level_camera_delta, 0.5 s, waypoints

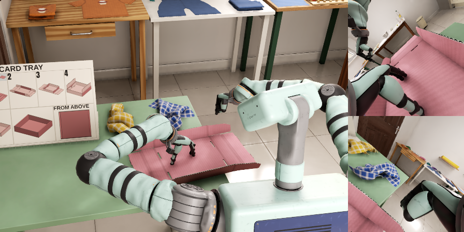R 197 890 1306, -23 97 0, -33 -8 94, 0, tips 22 42 70, 14 47 106, 5 36 65. L 58 958 1115, 1 100 2, -83 2 -56, 76, tips 13 5 105, 18 -84 105, 3 -83 105. Base. Camera 972, 2 57 82, 100 -3 0

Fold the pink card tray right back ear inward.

R495519508498500501500t496495498i501494499m500500497 L498512500498500501499t502500500i500500501m499501501 B500500500
